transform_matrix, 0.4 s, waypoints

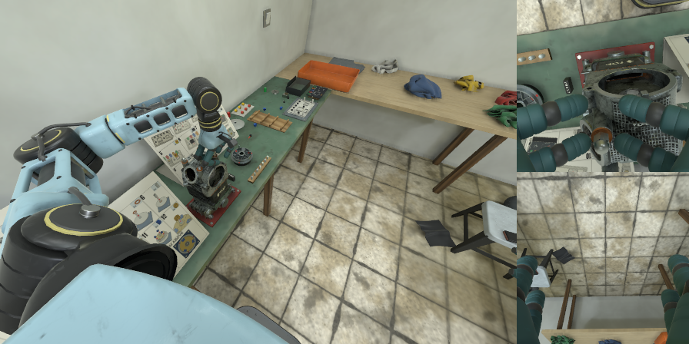R 419 -340 1137, 34 0 -94, 0 100 0, 112, tips 19 -66 131, 19 66 131, -19 66 131, -19 -66 131. L 428 382 1021, 0 0 -100, -99 14 0, 22, tips 19 19 109, 19 -19 109, -19 -18 109, -19 17 109. Base. Head 31 49. Camera 119 41 1465, 56 34 -75, 52 -85 0
right matrix: -0.941 0.001 0.339 0.419 0.002 1.000 0.003 -0.340 -0.339 0.003 -0.941 1.137; gripper: 0.112; thumb: 0.019 -0.066 0.131; index: 0.019 0.066 0.131; middle: -0.019 0.066 0.131; ring: -0.019 -0.066 0.131
left matrix: -0.139 -0.990 -0.001 0.428 -0.990 0.139 0.002 0.382 -0.002 0.001 -1.000 1.021; gripper: 0.022; thumb: 0.019 0.019 0.109; index: 0.019 -0.019 0.109; middle: -0.019 -0.018 0.109; ring: -0.019 0.017 0.109
base: 0.000 0.000 0.000
head: 0.548 0.850

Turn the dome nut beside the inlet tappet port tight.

right matrix: -0.941 0.001 0.339 0.419 0.002 1.000 0.002 -0.340 -0.339 0.003 -0.941 1.137
left matrix: 0.399 -0.917 -0.003 0.437 -0.917 -0.399 0.000 0.383 -0.001 0.003 -1.000 1.021; gripper: 0.019; thumb: 0.019 0.018 0.109; index: 0.019 -0.018 0.109; middle: -0.019 -0.017 0.109; ring: -0.019 0.018 0.109
base: 0.000 0.000 0.001
